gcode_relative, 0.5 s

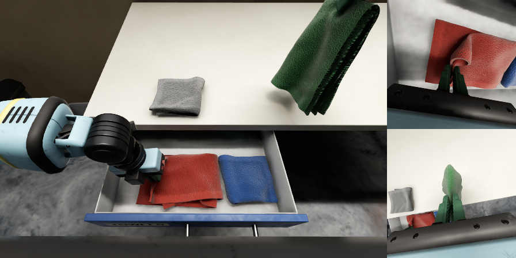R 580 -276 1063, 37 1 -93, 1 -100 0, 8. L 384 107 718, 0 -22 -98, -2 -98 22, 8. Base. Head 0 56. Camera 213 0 1206, 56 0 -83, 0 -100 0

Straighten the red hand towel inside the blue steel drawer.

T1 G91 G1 X0.0 Y0.0 Z0.0 A0.0 B0.0 C0.0 S4.0
T2 G91 G1 X0.2 Y5.3 Z-17.2 A5.1 B0.0 C0.0 S8.1
